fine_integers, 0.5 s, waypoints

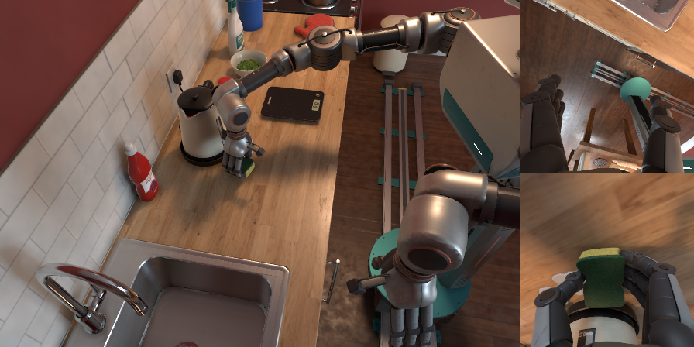R 727 -156 24, 0 0 -100, 64 77 1, 46, tips 0 -37 145, 23 26 147, 0 27 147, -23 26 147. L 504 442 308, 0 0 -100, 0 -100 0, 126, tips 0 76 145, 23 -74 147, 0 -74 147, -23 -74 147. Base. Camera 733 659 977, -5 -63 -78, -99 14 -5
72654,-15553,2449,10612,29537,95,4597,0,-3700,14509,2303,2605,14661,0,2667,14713,-2303,2610,14674,50378,44240,30788,31416,-1,19,12610,0,7574,14486,2303,-7407,14654,0,-7407,14653,-2303,-7407,14654,0,0,0

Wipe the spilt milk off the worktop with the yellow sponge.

70440,-18453,2065,8213,30335,39,3104,0,-3200,14493,2303,2387,14645,0,2363,14632,-2303,2223,14577,50450,44165,30776,31421,-1,7,12610,0,7574,14486,2303,-7409,14652,0,-7409,14653,-2303,-7409,14653,0,13,3
